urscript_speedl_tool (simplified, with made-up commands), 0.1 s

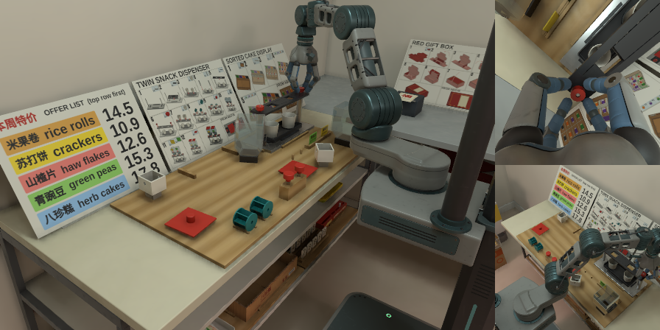R 216 439 1528, 0 100 0, -80 0 60, 37, tips 0 -28 157, 28 0 157, 0 28 157, -28 0 157. Base. Camera 607, 1 45 89, 100 -2 0

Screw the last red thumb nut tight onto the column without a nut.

speedl(in_tool([0.000, 0.000, 0.000, 0.01, 0.00, -2.11]), a=5)
rq_move(196)
set_thumb([0.000, 0.000, 0.000])
set_index([0.000, 0.000, 0.000])
set_middle([0.000, 0.000, 0.000])
set_ring([0.000, 0.000, 0.000])
set_base([0.000, 0.000, 0.00])
